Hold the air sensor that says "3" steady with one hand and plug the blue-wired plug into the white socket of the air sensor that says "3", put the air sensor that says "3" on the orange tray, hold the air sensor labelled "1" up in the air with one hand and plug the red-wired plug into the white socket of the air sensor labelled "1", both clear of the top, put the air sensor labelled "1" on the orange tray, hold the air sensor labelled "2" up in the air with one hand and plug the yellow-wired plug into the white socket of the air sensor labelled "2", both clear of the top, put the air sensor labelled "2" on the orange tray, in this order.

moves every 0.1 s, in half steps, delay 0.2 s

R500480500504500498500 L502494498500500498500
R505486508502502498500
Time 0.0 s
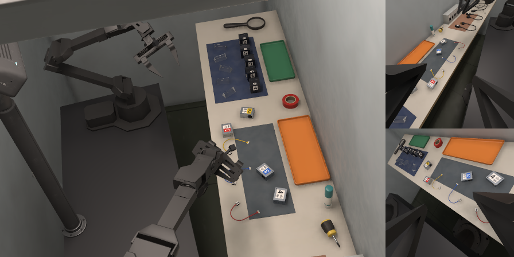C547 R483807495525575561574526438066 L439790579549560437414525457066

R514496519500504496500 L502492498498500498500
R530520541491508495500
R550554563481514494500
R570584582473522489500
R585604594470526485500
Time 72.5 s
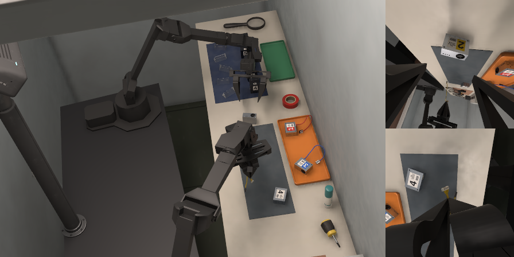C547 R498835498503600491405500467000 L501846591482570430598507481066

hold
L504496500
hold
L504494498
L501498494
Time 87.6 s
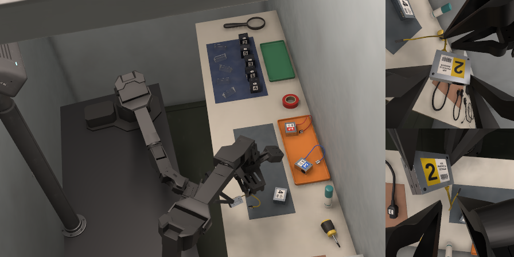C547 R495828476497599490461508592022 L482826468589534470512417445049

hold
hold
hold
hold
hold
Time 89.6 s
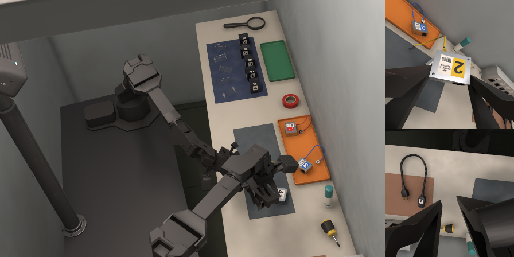C547 R503815453496599489460508591022 L506828502583555494520460411049

R503472472507502493500 L614480664534508523500
R502474480 L613494654528512519500
L608516638524512516500
L587562606517510512500
L561598570511508507500
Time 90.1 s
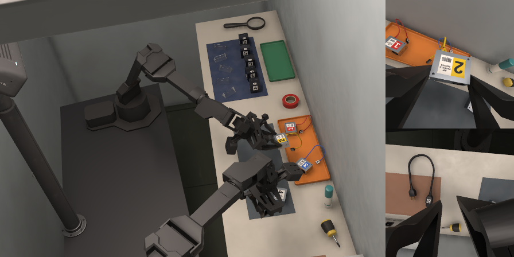C547 R504814448496599490461508592022 L527830533572569507517492402049

L538610537
L519608514
L510590503500504500500
L506570499
L506546499498504498500
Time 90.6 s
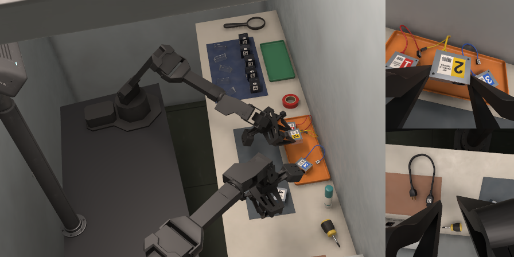C547 R505814448496599490461508592022 L537851545569572509514499401049

L504528500
L506510499
L504500500
hold
hold
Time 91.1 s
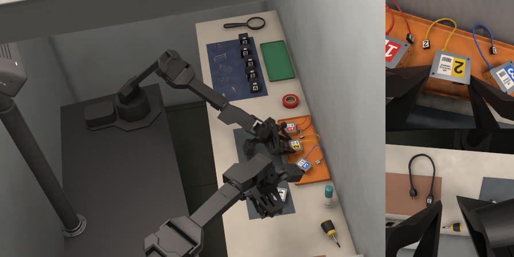C547 R505814448496599490461508592022 L537860545568573508512499401049

hold
hold
hold
hold
hold
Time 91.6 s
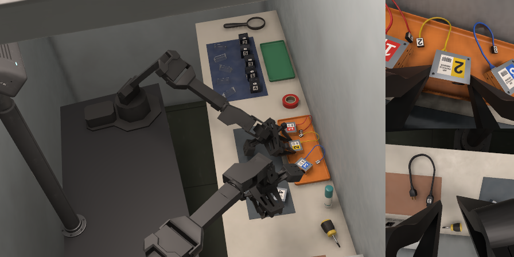C547 R504814448496599490461508592022 L537861545569572508512499401049

L508466495497500494500
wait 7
L508466495497500494514
hold
hold
hold
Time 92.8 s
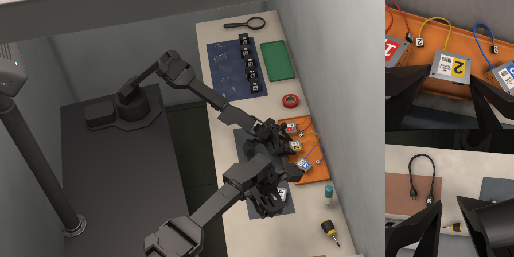C547 R504814447496599490461508592022 L537861545569572508512499401063

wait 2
R500474496506500495540 L499440494495500494503
R500474496506500495540 L491412495495500492500
R500474496506500495538 L479372494495500490500
L469330493
R498474496 L460314498493500489500
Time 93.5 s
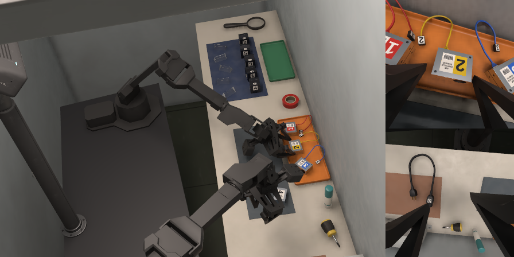C547 R505814447496599490461508592066 L535858545568573508512500401066

L451320509
L443350518
L442380522
L448410519
L461430516
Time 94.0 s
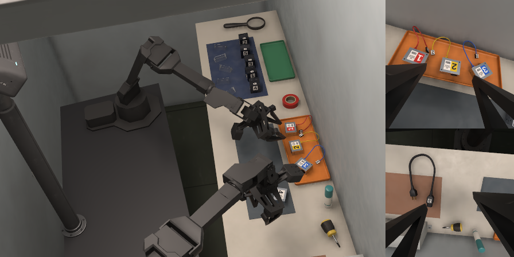C547 R505814447496599490461508592066 L526837547569572508512499401066

L477440510
L488446505495502490500
hold
hold
hold
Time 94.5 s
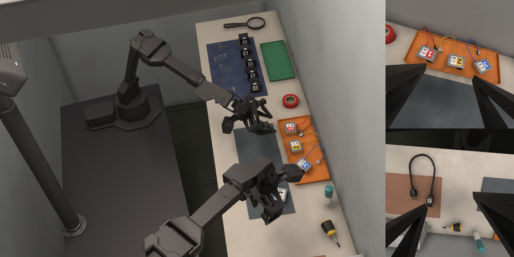C547 R505814447496599490461508592066 L521834550569572508512499401066

L502450496
hold
hold
hold
hold
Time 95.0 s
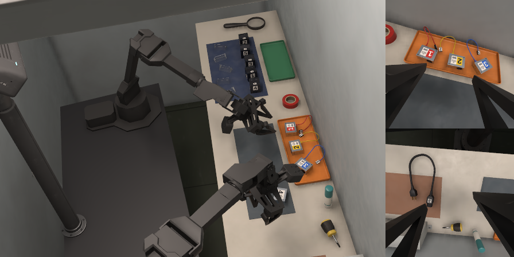C547 R505814447496599490461508592066 L521834550569572508512499401066

hold
hold
hold
hold
hold
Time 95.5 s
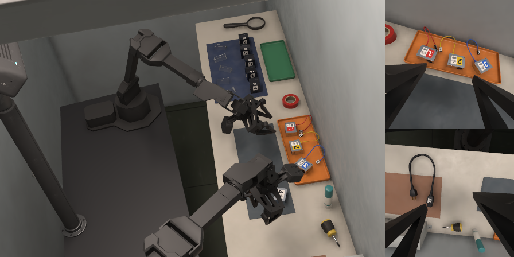C547 R505814447496599490461508592066 L521834550569572508512499401066

done
